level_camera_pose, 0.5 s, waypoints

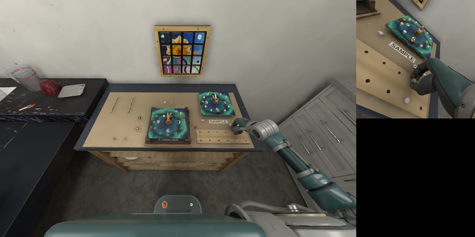R 336 618 355, -1 100 1, 0 -1 100, 8, tips 15 35 124, 24 56 125, 6 60 125, -10 42 56, -22 42 51. Base. Head 0 54. Camera 1455, 0 81 59, 100 0 0
R584654339499600501500499600008t500500500i500500500m500500500r500500500l500500500 B500500500 E500500

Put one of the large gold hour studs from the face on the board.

R584652339500600501500499600027t500491500i500511500m500509500r500498508l501498507
